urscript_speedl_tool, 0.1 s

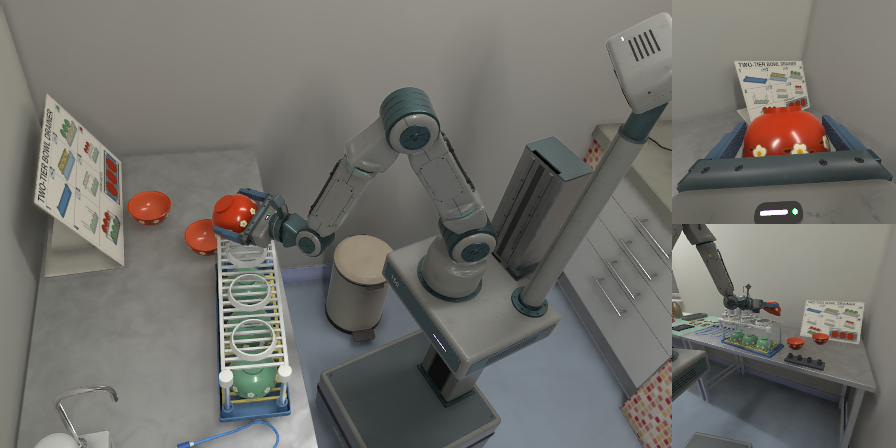R -134 975 938, -87 19 45, 41 -21 89, 108. Base. Camera 2047, 8 72 69, 99 -11 0

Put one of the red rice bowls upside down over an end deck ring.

speedl(in_tool([-0.039, -0.046, -0.102, -0.08, 0.11, 0.56]), a=5)
rq_move(28)
set_base([0.000, 0.000, 0.00])
